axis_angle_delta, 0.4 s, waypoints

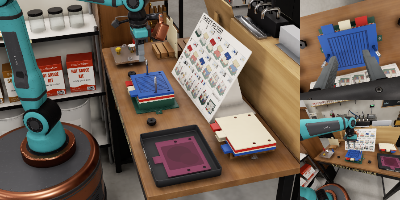R 442 -310 193, 0 -1 -100, 17 99 -1, 48. Camera -73 -1692 897, 31 79 -52, 92 -39 -4

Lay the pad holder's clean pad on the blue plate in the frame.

position: 4.9 15.6 0.9; rotation: 0.89 -0.45 -0.08 0.5
